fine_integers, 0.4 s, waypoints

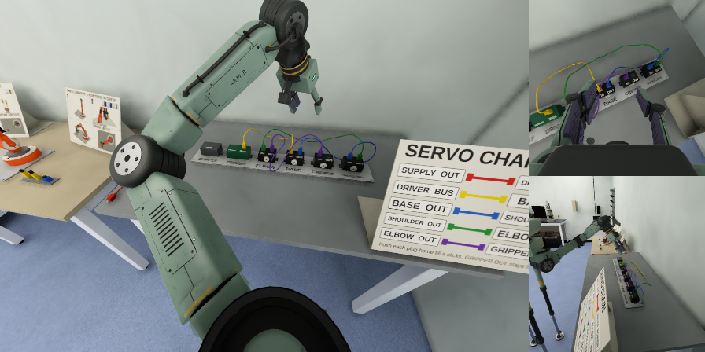R 786 -48 269, 47 -32 -83, -47 -88 7, 64. Base. Camera 237 10 502, 71 9 -70, 12 -99 0
78636,-4838,26929,27388,-6569,8124,6390,0,0,0

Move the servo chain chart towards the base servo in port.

74535,-17841,32708,24818,-10891,6847,6390,12,15,-1
